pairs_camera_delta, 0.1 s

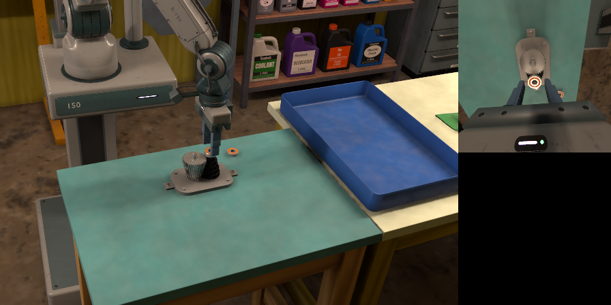R -44 -19 1351, -6 81 58, -38 -56 74, 41. Base. Camera 1676, 7 -81 -58

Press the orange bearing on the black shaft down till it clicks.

position x=+0 y=+0 z=+0 grip=-27 | base forward=+0 left=+0 turn_left=+0.0
